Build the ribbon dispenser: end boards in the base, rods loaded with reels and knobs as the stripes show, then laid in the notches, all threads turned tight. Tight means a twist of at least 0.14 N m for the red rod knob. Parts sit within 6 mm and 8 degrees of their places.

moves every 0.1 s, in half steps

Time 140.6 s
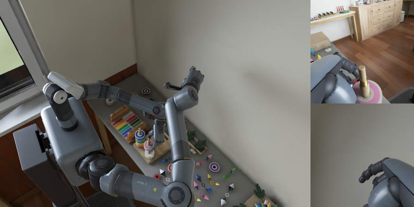C552 R532719454490579560559456568048t517502624i527590625m506544575r487541566e512715321 L487837438454587483466500594035t516490624i526421625m506455563r486457556e420778494

L500572500
L500566502
L500556500t503484499i499515498
L500540500t501495500i500505500
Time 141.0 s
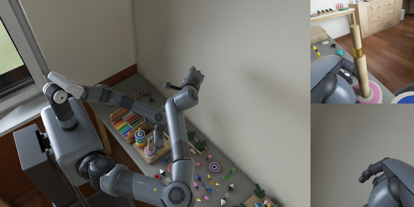C552 R532719454490579560559456568048t517502624i527590625m506544575r487541566e512715321 L487851438454587484466500594035t516490624i526421625m506455563r486457556e422782489

L500526500t500501500i500499500
L500512500t500501500i500499500
Lt500502500i500499500
Lt500502500i500498500
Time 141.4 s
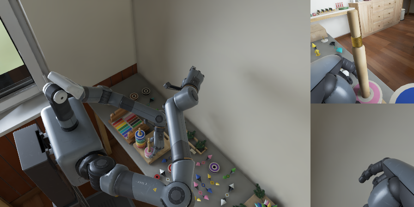C552 R532719454490579560559456568048t517502624i527590625m506544575r487541566e512715321 L487853438455588484466500594039t516492624i527419625m506455563r486457556e423783488

Lt500505500i500494500m500500502r500501502
Lt501507500i501491500m500500506r500501505
Lt501504500m500502507r500503506
R500504498 L500496500m500501507r500502506
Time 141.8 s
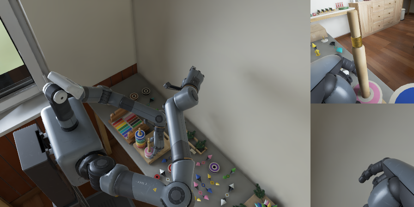C552 R532719454490579560559456568048t517502624i527590625m506544575r487541566e512715321 L487853438455588484466500594048t516498624i527410625m506457569r487460562e423782488

R505524491498496502500 L500474500m500500506r500501505
R513546484496494501500 L500448500r500500504
R520568477493492503500 L500424500
R525584471493488503500 L500408498m500500501
